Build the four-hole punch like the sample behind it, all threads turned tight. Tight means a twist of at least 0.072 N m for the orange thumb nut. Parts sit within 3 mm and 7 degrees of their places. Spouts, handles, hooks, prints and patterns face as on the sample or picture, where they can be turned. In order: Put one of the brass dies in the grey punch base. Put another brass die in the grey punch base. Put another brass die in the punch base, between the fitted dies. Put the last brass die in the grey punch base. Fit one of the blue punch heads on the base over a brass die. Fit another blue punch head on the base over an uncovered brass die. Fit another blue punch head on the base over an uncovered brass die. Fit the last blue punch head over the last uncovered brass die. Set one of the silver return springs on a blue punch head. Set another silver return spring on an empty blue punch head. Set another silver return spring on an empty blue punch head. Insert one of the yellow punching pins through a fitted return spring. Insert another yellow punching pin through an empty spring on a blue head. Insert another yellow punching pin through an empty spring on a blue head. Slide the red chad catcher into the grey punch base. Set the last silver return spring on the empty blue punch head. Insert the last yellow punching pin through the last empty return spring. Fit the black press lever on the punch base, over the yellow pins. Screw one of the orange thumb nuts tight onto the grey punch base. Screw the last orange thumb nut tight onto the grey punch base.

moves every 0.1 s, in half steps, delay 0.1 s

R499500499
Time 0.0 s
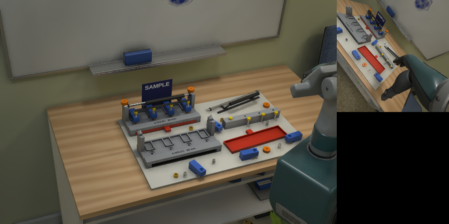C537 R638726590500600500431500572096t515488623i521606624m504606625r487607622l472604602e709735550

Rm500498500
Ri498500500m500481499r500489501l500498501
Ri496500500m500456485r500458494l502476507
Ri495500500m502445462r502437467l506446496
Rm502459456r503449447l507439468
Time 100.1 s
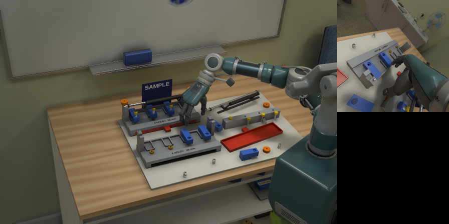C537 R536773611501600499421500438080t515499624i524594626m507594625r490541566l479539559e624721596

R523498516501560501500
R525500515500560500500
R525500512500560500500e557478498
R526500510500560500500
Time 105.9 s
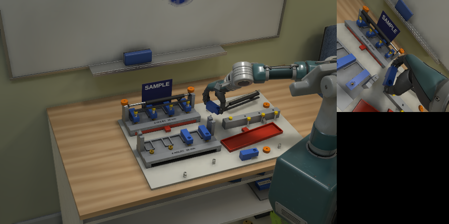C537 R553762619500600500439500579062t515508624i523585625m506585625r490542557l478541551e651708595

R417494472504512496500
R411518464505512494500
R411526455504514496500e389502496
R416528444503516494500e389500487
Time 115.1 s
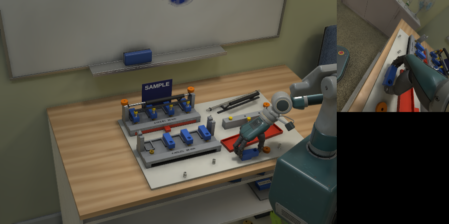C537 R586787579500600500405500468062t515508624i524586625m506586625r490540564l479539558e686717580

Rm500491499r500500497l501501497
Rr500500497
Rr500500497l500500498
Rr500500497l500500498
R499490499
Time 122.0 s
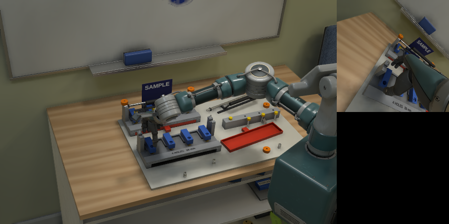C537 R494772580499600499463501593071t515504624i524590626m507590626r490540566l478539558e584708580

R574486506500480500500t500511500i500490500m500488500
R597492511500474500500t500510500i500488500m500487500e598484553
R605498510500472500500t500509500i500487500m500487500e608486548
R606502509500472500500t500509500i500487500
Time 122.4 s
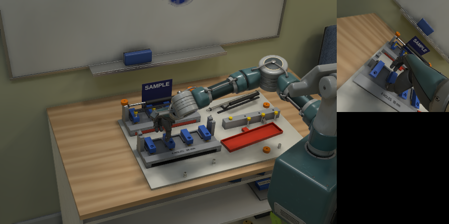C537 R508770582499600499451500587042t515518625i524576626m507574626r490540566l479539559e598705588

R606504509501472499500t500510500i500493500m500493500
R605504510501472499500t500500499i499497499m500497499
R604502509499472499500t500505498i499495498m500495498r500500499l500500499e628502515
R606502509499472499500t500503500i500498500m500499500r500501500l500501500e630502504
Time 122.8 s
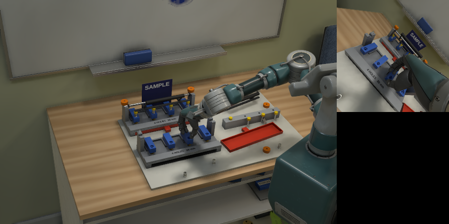C537 R531770584499600500434499575021t515528624i524565626m507563626r490540566l479539559e624705596

R606502509501472499500t500504500i500498500m500498500r500500499e634506494
R606504509501472499500t500507499i500497500m499497499r500500498l500500498
R605502510499470499500t499500500i500501500m500501500r499500500l500499500
R606502509499470499500t500500501i500501500r500500501
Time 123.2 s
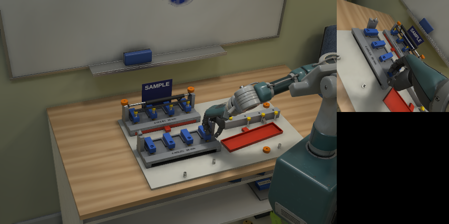C537 R551771586499600500422499562016t515530624i524562625m507561625r490540566l479540559e652706595

R606502509501472499500t500498501
R606502509501472499500l500500501
R605504510499472499500
R605504510499470499500
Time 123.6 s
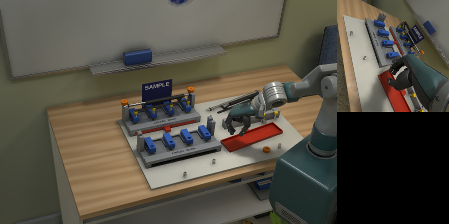C537 R576772589500600500409500542016t515531624i524562625m507562625r490540566l479539559e681712583

R608502510501470499500
R608504510501470499500
R606508509501472499500e567536410
R597520508501474499500e552534420
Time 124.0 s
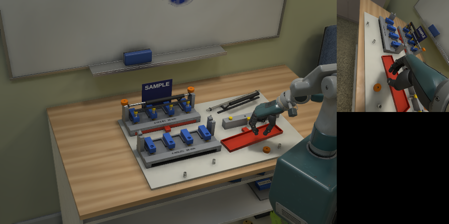C537 R599772591500600500402500522016t515531624i524562625m507562625r490540566l478539560e701719565

R582538505500476500500
R558546505499482499500
R528540502
R508528500501496499500
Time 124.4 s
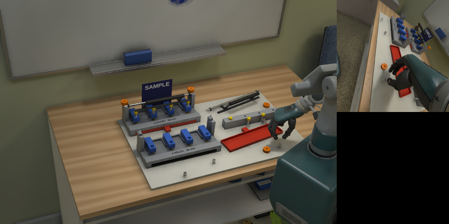C537 R617779593499600499400499506016t515531624i524562625m507562625r490540566l478539560e710724551

R500514500
R499504499
hold
hold
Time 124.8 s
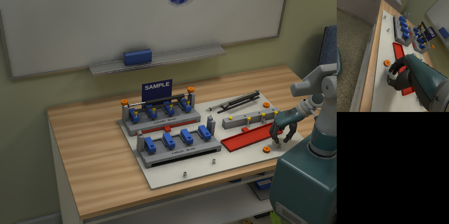C537 R618783593500600500400500504016t515531624i524562625m507562625r490540566l478539560e710724551

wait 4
R499500499
R497500500
hold
hold
hold
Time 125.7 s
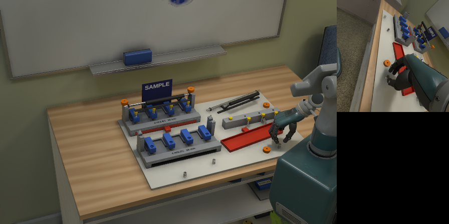C537 R618783593500600500400500504016t515531624i524562625m507562625r490540566l478539560e710724552

R499506499
R497512500
R497516500501502499500
R499518499
R500516497
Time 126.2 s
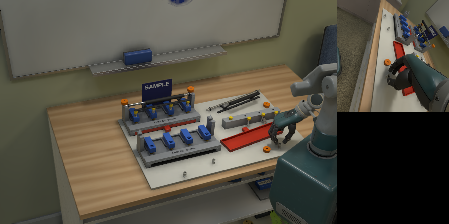C537 R617785594500600500400500505016t515531624i524562625m507562625r490540566l478539560e709724552

R500514497
hold
hold
hold
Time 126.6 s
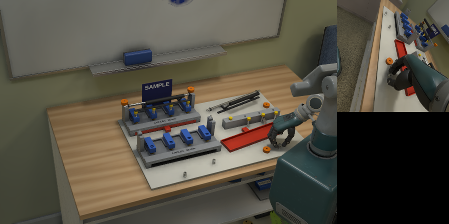C537 R617788594500600500400500505016t515531624i524562625m507562625r490540566l478539560e709723553

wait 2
R499500499t500505500i500496500m500495500
hold
Ri500496500m500495500
Rt500504500i500496500m500495500
Rt500504500i500496500m500495500
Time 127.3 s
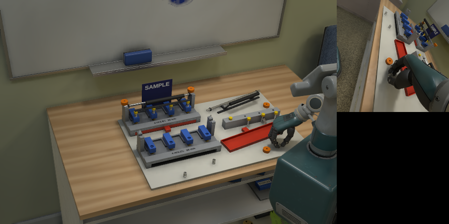C537 R617789594500600500400500505008t515535624i524559625m507558625r490540566l478539560e709723553

Rt500499500i500501500m500494500
Rt500503499i500499499m500499499
Rt501506498i499498499r500500498l501501498
Ri499496499m499499498r500500497
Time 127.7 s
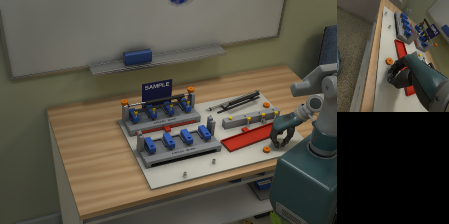C537 R617788594500600500400500505005t515535625i524558625m507553626r490540566l478539560e709723553

Rt500505499l501500497
Rt500504499r500500497l500500498
Rm500499500l500500498
Rr500501498
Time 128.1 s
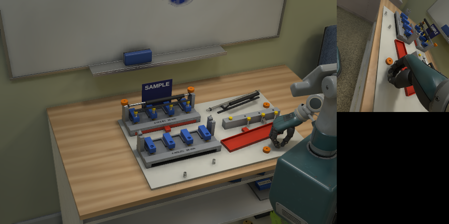C537 R617789594500600500400500505003t515537624i524558625m506553624r490540563l479539557e709723553

R497492497
R493480499499502499500
R473468500500512497500e493500513
R439460501500528494500e475494542
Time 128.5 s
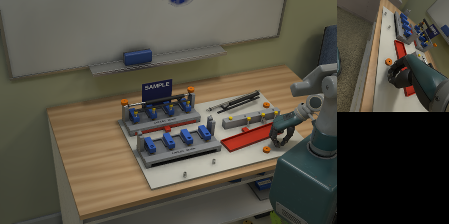C537 R617788594500600500400500505003t515537624i524558625m506553625r490541561l479540556e709723553

R412456500500540492500
R400456502498546490500
R395460501497550492500
R394460503497552492500
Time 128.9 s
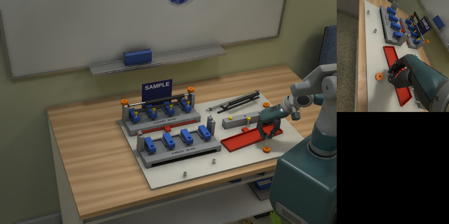C537 R604779594505600499404505526003t515537624i524558625m506553625r490541561l479540556e700719567

R395460501495552493500
R395460501495552493500e374448580
R395460501494552492500e367446567
R395460501493550493500e363448550
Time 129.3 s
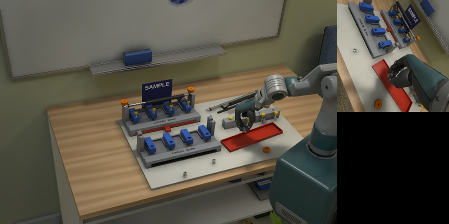C537 R579770595511599492423514563003t515537624i524558625m506553625r490541561l479540556e676709586

R395466501491550495500e364456535
R398474501493550496500e364462521
R411498499494544495500
R433528498496534496500
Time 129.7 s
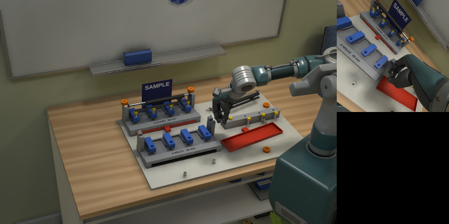C537 R557763596511598482452521585003t515537624i524558625m506553625r490541561l479540556e646699595

R460546499497522500500
R484544499
R497530497
R500514497500500500500
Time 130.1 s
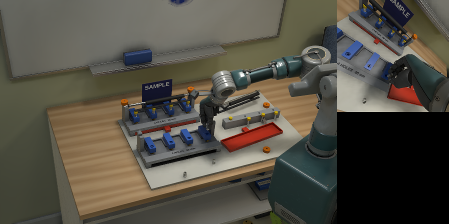C537 R547771596509597477468524591003t515537624i524558625m506553625r490541561l479540556e632701596

R500504497
hold
hold
hold
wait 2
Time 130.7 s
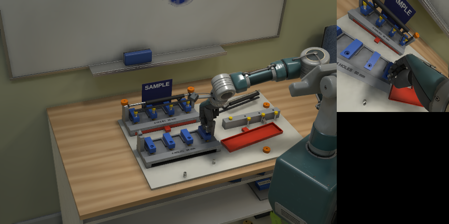C537 R547773596509597477468524591003t515537624i524558625m506553625r490541561l479540556e632702596

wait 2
R501504496
R501506493
R501508496
R499508499
R497508500
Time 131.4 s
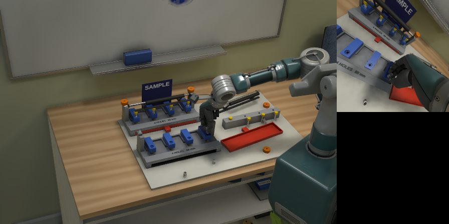C537 R547774595509597477468524591003t515537624i524558625m506553625r490541561l479540556e632702596

R499506499501500501500
R503504494512500508500
R507502490522500515500
R508500488525500517500e521500501
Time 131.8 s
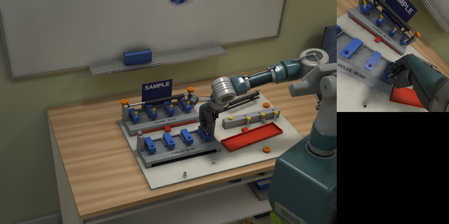C537 R547775596507598480467521592003t515537624i524558625m506553625r490541561l479540556e632703596

R504500490522500518500
R501500493513500509500
hold
hold
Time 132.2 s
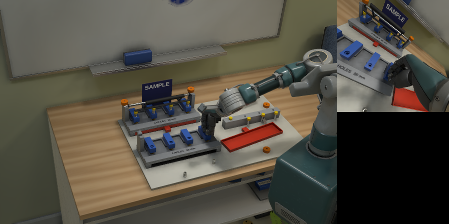C537 R548776595496600495466503594003t515537624i524558625m506553625r490541561l479540556e635704596

R500498497500496500500t500503499
R500498497501494501500t500501500i500499500m501500500
Rt500499500i500501500m500501500
Rt500499500i500502500m500502500
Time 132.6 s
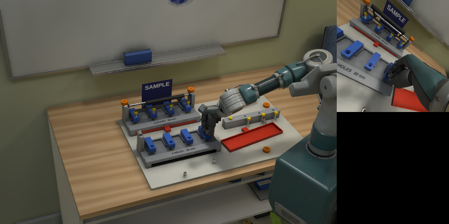C537 R548776595496600495464503593004t514537624i524558625m506553625r490541561l479540556e636704596

Rt500498500i500502500m500502500
R500498497t500497500i500503500m500503500
Rt500495500i500504500m500506500r500500501l500500501
R500496497t501497500i500502500m500506500r500500502l500500502
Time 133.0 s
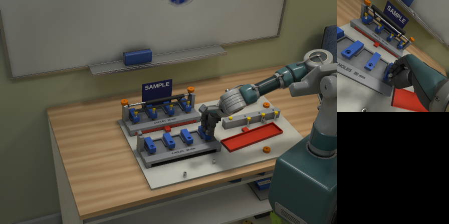C537 R548776595495600495463503593009t514534625i524560626m506556625r490541561l479540556e636704596

R500486497500502500500m500505501
R501472496500506500500r500500502l500500502
R502458489500508500500r500500502l500500502
R502452477501512499500
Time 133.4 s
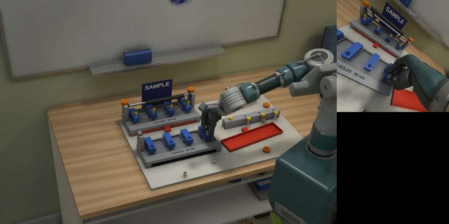C537 R548773595495600495465503594016t515531625i524562626m506562625r490541563l479539558e636703596

R507472454503520497500r500500502e469476496
R510500433504530496500
R513528419503536494500
R512546416503538494500
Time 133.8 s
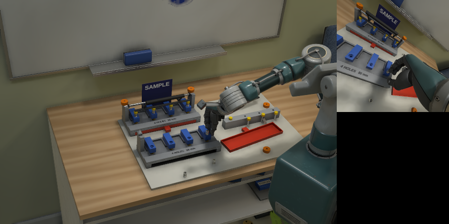C537 R549767588496600497476502597016t515531625i524562626m506562626r490541565l478539559e630699595

R510556425503536494500e412528489
R509560437501528496500e423532486
R506548462501518499500e453530492
R505534483
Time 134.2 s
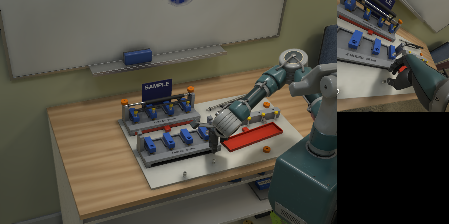C537 R552779571500600500504500600016t515531625i524562626m506562626r490541566l478539559e612704593

R503518494
R500508497499500499500
hold
hold
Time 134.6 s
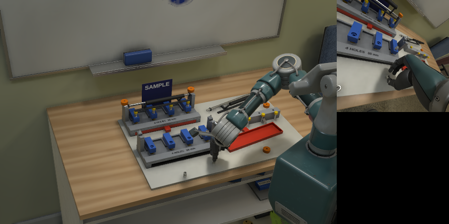C537 R553784569500600500508500600016t515531625i524562626m506562626r490541566l478539559e609707593

hold
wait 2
R501506499
R504512498503500500500
R506516500
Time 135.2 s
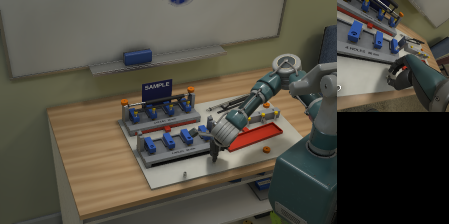C537 R553785569500600500508500600016t515531625i524562626m506562626r490541566l478539559e609708593

R503518497
R501516499
R500514497
hold
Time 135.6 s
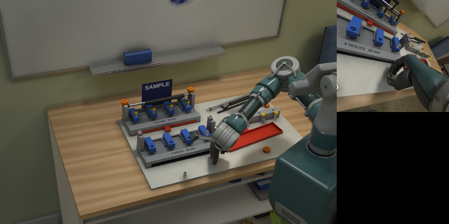C537 R553788569500600501508499600016t515531625i524562626m506562626r490541566l478539559e609710593

R500502497
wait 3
Rt500506500i500494500m500494500
hold
Rt500506500i500494500m500494500
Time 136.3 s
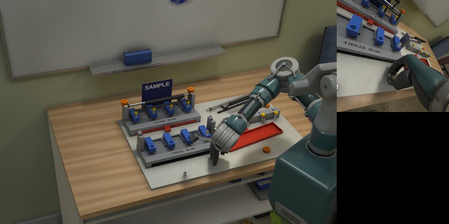C537 R553789569500600501508499600011t515534625i524560626m506559626r490541566l478539559e609711593

Rt500505500i500494500m500494500
Rt500500499i500499499m500494499
Rt500505498i499497498m500498498r500500499
Rt501507498m500500499r500500497l501500498
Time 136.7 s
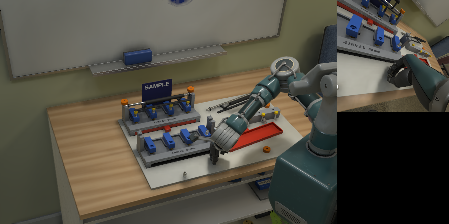C537 R553789569500600501508499600004t515535625i524556626m506553626r490541566l478539559e609711593

Ri499496499
Rr499500497l500500497
Rm500498499r499500497
hold
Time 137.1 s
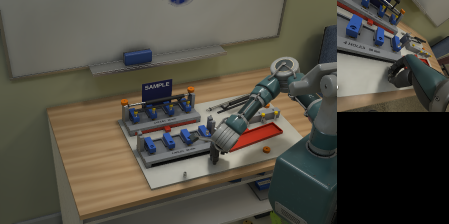C537 R553789569500600501508499600003t515537625i524557626m506555626r490541563l479540557e609711593

R496492499
R492480500499502499500
R472468507497508497500
R441458516493516493500
